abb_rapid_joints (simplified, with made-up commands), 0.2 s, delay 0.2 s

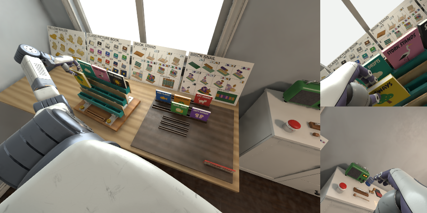R joints -29 65 31 130 36 -43 38, 501 -405 380, 53 0 -85, 85 0 53, 96, tips 15 -12 123, 21 106 124, 4 106 125, -13 107 122, -28 104 102. L joints 9 55 68 52 52 -87 -60, 322 813 266, 17 -2 -99, -97 -15 -16, 7, tips 14 -36 124, 23 -58 125, 6 -58 125, -10 -43 56, -22 -42 51. Torso joints 809. Base. Head 37 52. Camera 110 45 753, 49 36 -79, 60 -80 0
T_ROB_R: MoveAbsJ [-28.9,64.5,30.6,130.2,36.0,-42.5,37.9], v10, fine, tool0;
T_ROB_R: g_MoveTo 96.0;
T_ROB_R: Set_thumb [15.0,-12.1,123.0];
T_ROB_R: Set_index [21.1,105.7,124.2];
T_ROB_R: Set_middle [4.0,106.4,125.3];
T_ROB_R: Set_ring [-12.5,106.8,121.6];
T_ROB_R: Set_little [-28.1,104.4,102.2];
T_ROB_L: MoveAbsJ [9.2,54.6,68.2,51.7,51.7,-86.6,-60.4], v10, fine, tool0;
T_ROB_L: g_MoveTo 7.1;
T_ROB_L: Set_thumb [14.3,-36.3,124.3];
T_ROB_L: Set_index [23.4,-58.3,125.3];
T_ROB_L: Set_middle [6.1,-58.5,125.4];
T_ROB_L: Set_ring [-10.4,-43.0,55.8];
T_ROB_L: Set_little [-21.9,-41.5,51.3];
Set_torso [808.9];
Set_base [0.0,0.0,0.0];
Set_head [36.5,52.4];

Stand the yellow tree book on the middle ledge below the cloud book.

T_ROB_R: Set_thumb [14.9,-12.0,123.1];
T_ROB_R: Set_index [21.1,105.6,124.2];
T_ROB_R: Set_middle [3.9,106.3,125.3];
T_ROB_R: Set_ring [-12.6,106.7,121.6];
T_ROB_L: MoveAbsJ [9.9,54.6,67.7,50.9,51.8,-85.9,-60.4], v30, fine, tool0;
T_ROB_L: g_MoveTo 0.0;
T_ROB_L: Set_thumb [15.7,-53.5,118.2];
T_ROB_L: Set_index [22.0,-49.7,122.3];
T_ROB_L: Set_middle [5.6,-49.6,121.6];
T_ROB_L: Set_ring [-10.7,-43.4,55.5];
T_ROB_L: Set_little [-21.2,-40.6,52.1];
Set_base [0.1,0.0,0.0];
